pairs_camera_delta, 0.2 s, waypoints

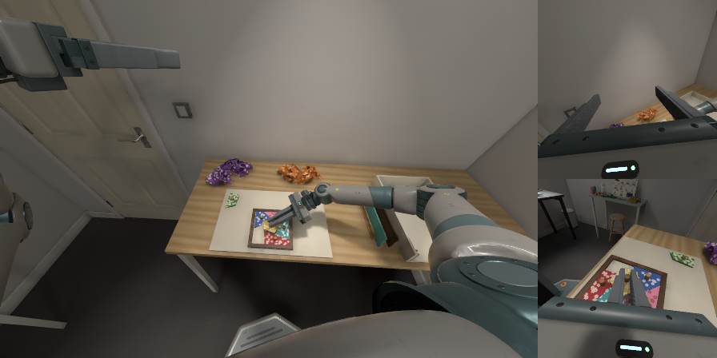R 11 190 781, -84 51 20, -25 -68 69, 12. L -217 -216 312, 48 -45 76, 87 34 -35, 128. Camera 1637, 0 -69 -73

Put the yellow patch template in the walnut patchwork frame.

R: position x=-1 y=+2 z=+1 grip=-10 | L: position x=+0 y=+0 z=+0
